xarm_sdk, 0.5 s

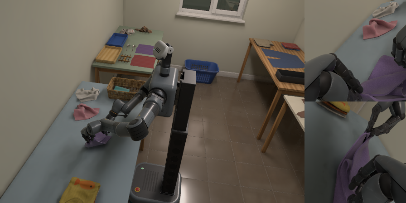R 402 120 857, 4 1 -100, 59 81 3, 8, tips 16 35 123, 25 60 126, 6 59 125, -14 60 122. L 465 273 928, -9 -15 -98, -86 50 0, 0, tips 14 -34 123, 24 -49 125, 6 -49 124, -13 -47 121. Base. Camera -18 1423 2098, 7 -82 -57, -98 -15 9
right.set_servo_cartesian([401.7, 119.5, 856.6, 178.1, 1.3, 143.9])
right.set_gripper_position(68)
right.move_thumb(15.7, 35.2, 123.2)
right.move_index(24.6, 59.9, 125.7)
right.move_middle(5.6, 58.8, 124.6)
right.move_ring(-13.7, 59.8, 121.5)
left.set_servo_cartesian([465.1, 272.8, 927.5, 179.9, -10.3, -120.2])
left.set_gripper_position(0)
left.move_thumb(13.9, -34.3, 123.4)
left.move_index(23.7, -49.4, 124.6)
left.move_middle(5.6, -49.5, 124.5)
left.move_ring(-12.6, -47.4, 121.3)
base.move(0.0, 0.0, 0.0)

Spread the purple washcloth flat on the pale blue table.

right.set_servo_cartesian([399.1, 123.8, 853.2, 177.5, 5.5, 154.8])
right.set_gripper_position(277)
right.move_thumb(17.0, 23.1, 123.3)
right.move_index(26.1, 71.1, 125.5)
right.move_middle(5.6, 70.8, 124.6)
right.move_ring(-15.2, 70.9, 120.8)
left.set_servo_cartesian([465.2, 272.8, 927.5, 179.9, -10.3, -120.2])
left.set_gripper_position(5)
left.move_thumb(20.8, -65.9, 109.6)
left.move_index(21.7, -30.8, 115.7)
left.move_middle(5.6, -40.6, 120.0)
left.move_ring(-13.1, -47.1, 121.2)
base.move(-0.1, 0.0, 0.0)
